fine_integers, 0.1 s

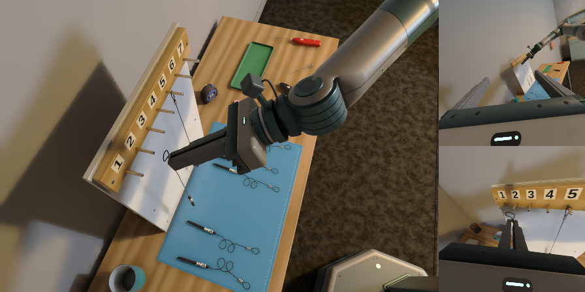R 572 -626 467, 86 -21 -46, -39 -85 -34, 6. L 608 106 663, 6 -100 -7, -96 -4 -27, 128. Camera 551 -406 929, -12 -42 -90, -93 37 -5
57193,-62642,46661,-24886,8204,-15867,594,60837,10598,66257,11626,-14478,14105,12800

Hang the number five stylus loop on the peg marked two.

57854,-63326,46564,-24885,8204,-15866,0,60837,10589,66258,11617,-14479,14116,12800
